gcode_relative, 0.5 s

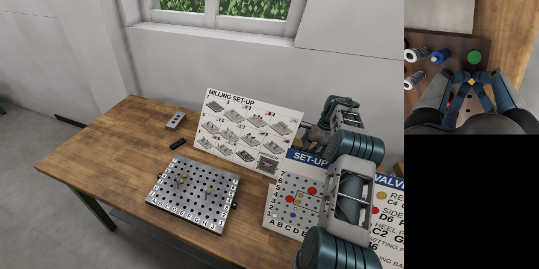R 752 -27 899, 0 0 -100, 72 -69 0, 12, tips 0 -16 157, 15 0 157, 0 16 156, -16 0 157. Base. Head 24 43. Camera 16 197 1552, 67 30 -68, 41 -91 0

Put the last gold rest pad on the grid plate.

G91 G1 X-0.7 Y-0.4 Z16.9 A0.0 B0.0 C0.0 S0.2
